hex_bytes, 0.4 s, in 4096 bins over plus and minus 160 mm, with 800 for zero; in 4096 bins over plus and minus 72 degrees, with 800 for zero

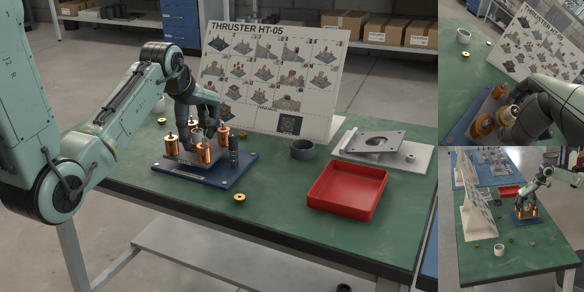R -79 493 968, -1 100 0, 54 1 84, 55, tips 20 19 149, 31 92 150, 8 94 150, -13 50 71. Base. Camera 565, -2 47 88, 100 5 0

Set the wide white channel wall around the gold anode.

9718E853E7FA8027E15A37FF7C38007F384E8008008297FC8017F9837800800800
